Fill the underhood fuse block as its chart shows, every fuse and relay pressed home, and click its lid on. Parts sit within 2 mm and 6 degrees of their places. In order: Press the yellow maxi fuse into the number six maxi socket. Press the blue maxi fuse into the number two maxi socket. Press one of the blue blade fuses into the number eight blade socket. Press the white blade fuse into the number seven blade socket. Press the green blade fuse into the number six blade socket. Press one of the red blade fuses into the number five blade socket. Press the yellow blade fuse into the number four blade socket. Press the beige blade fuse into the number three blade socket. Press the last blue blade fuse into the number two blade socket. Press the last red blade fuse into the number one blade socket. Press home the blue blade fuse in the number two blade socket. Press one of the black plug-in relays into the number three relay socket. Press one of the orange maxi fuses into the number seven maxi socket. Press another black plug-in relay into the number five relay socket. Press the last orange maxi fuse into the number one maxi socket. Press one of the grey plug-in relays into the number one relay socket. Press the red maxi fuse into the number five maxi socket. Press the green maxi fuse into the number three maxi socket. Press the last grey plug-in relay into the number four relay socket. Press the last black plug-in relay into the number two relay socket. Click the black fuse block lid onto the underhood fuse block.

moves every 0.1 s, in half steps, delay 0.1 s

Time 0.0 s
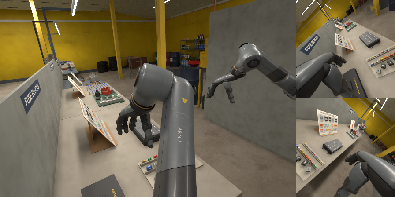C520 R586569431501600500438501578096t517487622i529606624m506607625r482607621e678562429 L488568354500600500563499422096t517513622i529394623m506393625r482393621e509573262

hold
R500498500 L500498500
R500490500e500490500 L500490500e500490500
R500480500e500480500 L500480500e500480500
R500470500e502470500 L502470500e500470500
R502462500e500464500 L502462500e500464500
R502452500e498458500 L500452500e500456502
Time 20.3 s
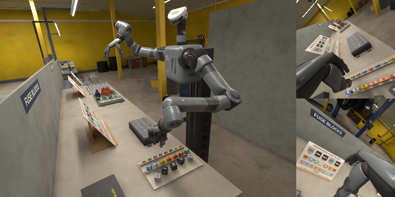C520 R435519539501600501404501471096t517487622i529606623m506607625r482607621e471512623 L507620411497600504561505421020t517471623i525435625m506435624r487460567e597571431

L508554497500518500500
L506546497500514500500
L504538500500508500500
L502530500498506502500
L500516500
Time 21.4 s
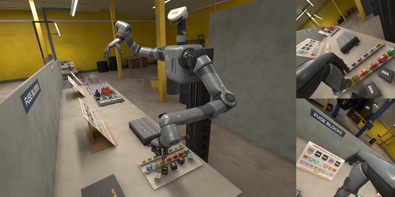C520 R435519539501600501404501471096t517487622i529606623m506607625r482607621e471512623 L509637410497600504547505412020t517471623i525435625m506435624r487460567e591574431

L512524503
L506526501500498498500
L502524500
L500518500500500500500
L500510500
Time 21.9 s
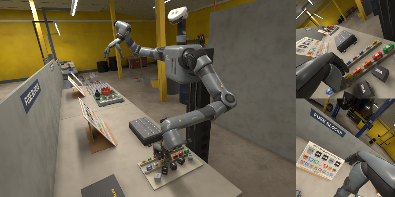C520 R435519539501600501404501471096t517487622i529606623m506607625r482607621e471512623 L512643411498600504548505412020t517471623i525435625m506435624r487460567e592575432

hold
L500500500
hold
Lt500498500i500503500m500502500
L500502500t500496500i500505500m500504500
L498504500i500505500m500504500
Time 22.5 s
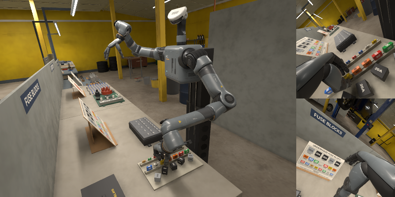C520 R435519539501600501404501471096t517487622i529606623m506607625r482607621e471512623 L512644411498600504548505412019t517471623i525436625m506435624r487460567e592575432

Lt500496500i499505500m500504500
Li499505500m500504500
Lt500497500i499506499m500504500
Lt500497500i499506499m500505500
Lt500501500i500501499m500505500
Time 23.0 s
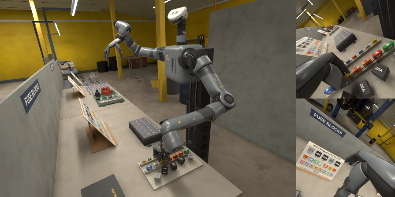C520 R435519539501600501404501471096t517487622i529606623m506607625r482607621e471512623 L512644411498600504548505412008t517467623i524443625m506441624r487460567e591575432

Lm500505500
Lt501490497i500506498m500503498r500500499
L502498498t503471488i499515494m500511493r500500497
L502486498t506456475i498523489m500519487
L502472498t507455472i498525487m500522486r500500497
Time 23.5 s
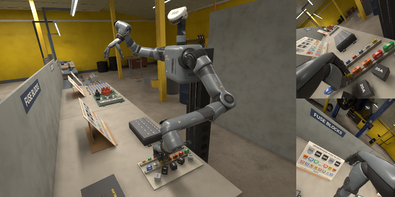C520 R435519539501600501404501471096t517487622i529606623m506607625r482607621e471512623 L512644411498600504548505412004t517465623i524445624m506444624r487460566e591575432

L500456500500496500500i498526486r500500497
L498444504500488500500r500500497
L492426517500476500500r500500497
L480416535502466500500r500500497
L461434563502460500500
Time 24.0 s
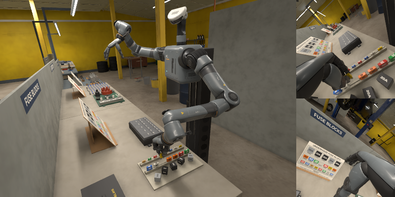C520 R435519539501600501404501471096t517487622i529606623m506607625r482607621e471512623 L511631412497600504556505417002t516463622i524445624m506444624r487460561e597573433

L444462589500456500500t509457473r500499498
L436486606500456500500e507534547
L436496610500456500500e498542555
L440500612500454502500r500499499e495544563
L447500615500454502500e490544572
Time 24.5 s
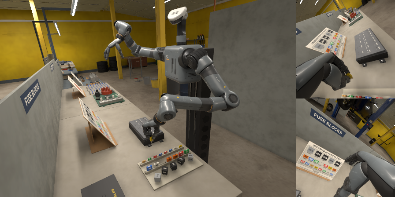C520 R435519539501600501404501471096t517487622i529606623m506607625r482607621e471513623 L497622435497600502584504445001t516463622i524445624m506444624r487459558e601579443

L453500618500454502500e484546586
L457500620500454502500r500499499e477546601
R500500502 L462500621500456502500e475540614
L466502623500456500500e475528601
L472502624500454500500e477516561
